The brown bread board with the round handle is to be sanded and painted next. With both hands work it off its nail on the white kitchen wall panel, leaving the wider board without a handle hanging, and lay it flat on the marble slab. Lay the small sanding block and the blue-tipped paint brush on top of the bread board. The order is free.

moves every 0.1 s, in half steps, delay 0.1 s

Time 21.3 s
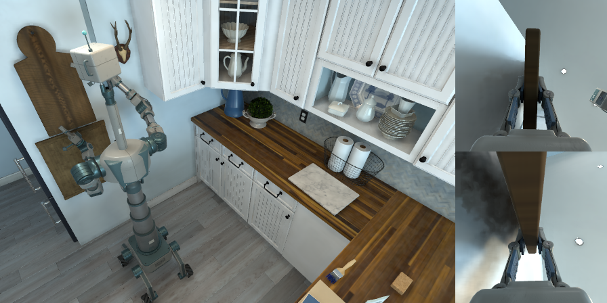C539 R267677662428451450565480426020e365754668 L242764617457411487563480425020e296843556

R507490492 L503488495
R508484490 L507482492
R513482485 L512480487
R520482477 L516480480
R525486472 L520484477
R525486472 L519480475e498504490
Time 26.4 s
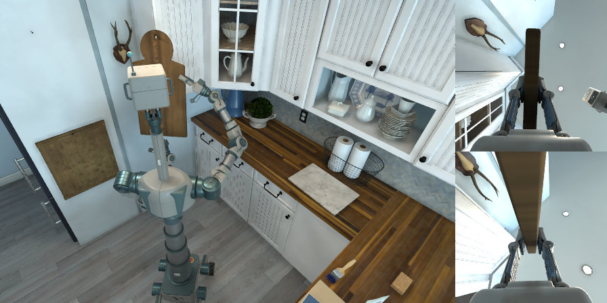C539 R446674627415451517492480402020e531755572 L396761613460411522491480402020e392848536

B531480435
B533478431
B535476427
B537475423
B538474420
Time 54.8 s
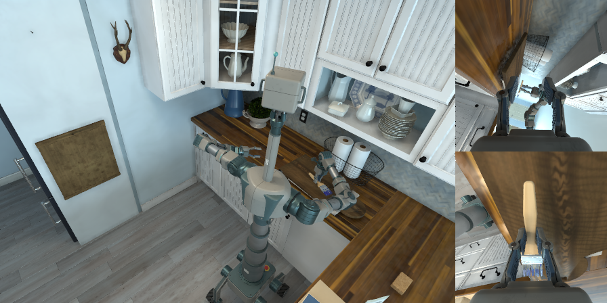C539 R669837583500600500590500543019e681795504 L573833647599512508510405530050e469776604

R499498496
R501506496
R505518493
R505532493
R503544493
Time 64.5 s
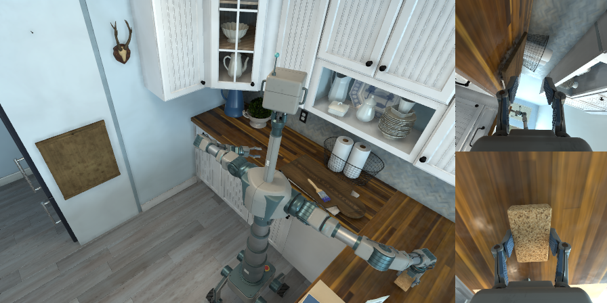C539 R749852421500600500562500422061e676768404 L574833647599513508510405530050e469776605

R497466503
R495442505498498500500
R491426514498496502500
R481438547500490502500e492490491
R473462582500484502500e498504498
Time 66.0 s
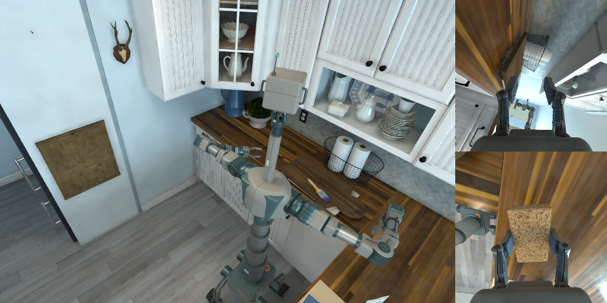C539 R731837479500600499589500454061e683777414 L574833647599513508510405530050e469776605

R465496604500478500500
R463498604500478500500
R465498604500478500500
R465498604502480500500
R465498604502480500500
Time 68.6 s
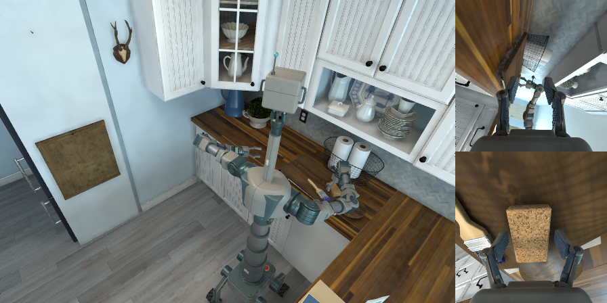C539 R700851578500600499597500523084e683798499 L573833647599512508510405530050e469776604

hold
R501498494
hold
R501498494
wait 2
R500484498
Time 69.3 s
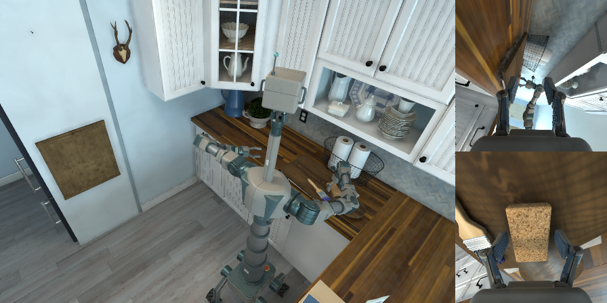C539 R701852577500600499597500523084e683798499 L573833647599512508510405530050e469776605

R499468496
R499444496
R496430489
R484426465e521476473
R472432438e529482447
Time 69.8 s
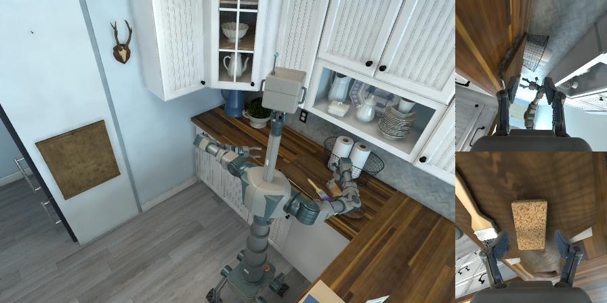C539 R700841577501600500597500523084e685794498 L573833647599512508510405530050e469776605

R466444419e530490432
R461454412e529482426
R462462418e526472431
R468468429e521468438
R476476448499500504500e513476458
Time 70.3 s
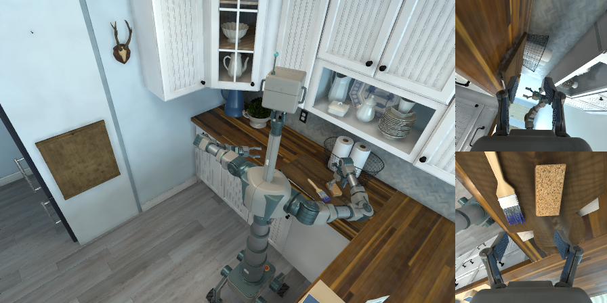C539 R691827558502600500597498523084e693789478 L573833647599512508510405530050e469776604

R485484466
R490492484
R496496493
hold
hold
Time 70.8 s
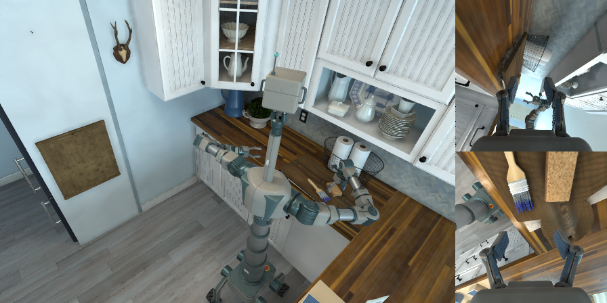C539 R688824550500600500597500523084e695786471 L573833647599512508510405530050e469776605

hold
hold
hold
hold
hold
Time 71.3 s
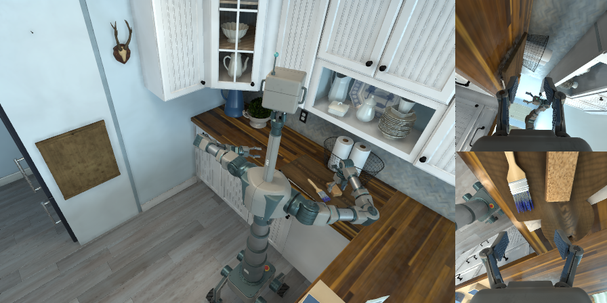C539 R688824550500600499597500523084e695786472 L573833647599512508510405530050e469776605

hold
hold
hold
hold
hold
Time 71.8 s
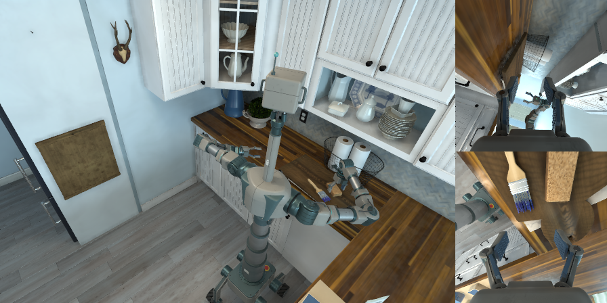C539 R688824550500600499597500523084e695786472 L573833647599512508510405530050e469776605

done
